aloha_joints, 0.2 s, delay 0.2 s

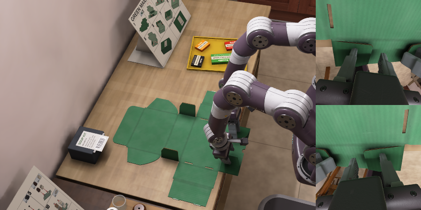R joints -11 43 34 90 41 29 -30, 370 -60 34, -22 28 -94, 0 -96 -28, 46. L joints -11 47 26 96 47 26 -35, 369 55 33, -20 -29 -94, 1 -96 29, 45. Torso joints 760. Base. Camera 189 1063 1489, 27 -61 -75, -94 -33 -7
[-0.195, 0.820, 0.462, 1.684, 0.815, 0.455, -0.610, 0.48, -0.185, 0.758, 0.588, 1.576, 0.710, 0.499, -0.520, 0.49, 0.760, 0.000, 0.000, 0.000]

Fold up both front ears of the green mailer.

[-0.189, 0.766, 0.449, 1.729, 0.784, 0.470, -0.580, 0.49, -0.178, 0.704, 0.574, 1.618, 0.680, 0.520, -0.492, 0.49, 0.760, 0.000, 0.000, 0.000]
